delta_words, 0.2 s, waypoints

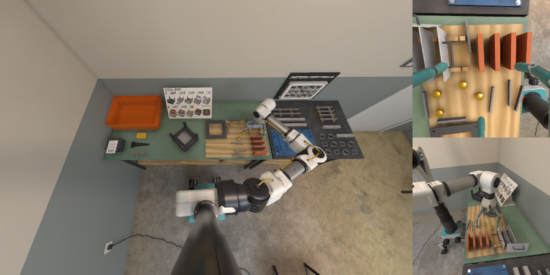R 390 1007 485, 5 99 -10, -51 -6 -86, 139, tips 0 -76 199, 66 38 199, -66 38 199. Base. Camera 1975, 0 92 39, 100 1 0

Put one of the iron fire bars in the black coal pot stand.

R right 67 down 25 near 5 tipnear 1 cw 12 open 1t500500499i500500500m500499500 B500500500
